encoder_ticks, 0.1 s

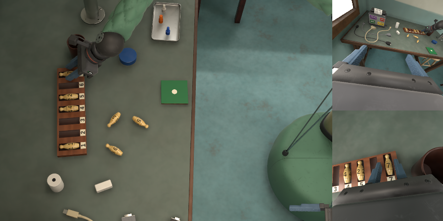R joints -13 108 -20 97 -130 36 87, 667 -897 31, 49 -49 -72, -70 -71 0, 34. L joints 38 22 -32 127 -131 68 6, 700 -49 207, 52 -78 -35, -83 -55 0, 110. Torso joints 566. Camera 1127 -170 1351, -37 -26 -89, -63 77 4
1903,3277,1819,3151,565,2460,3041,34,2475,2294,1688,3495,557,2820,2115,110,566

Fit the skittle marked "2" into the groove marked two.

1907,3294,1814,3156,578,2456,3042,34,2474,2294,1688,3495,557,2819,2114,110,566
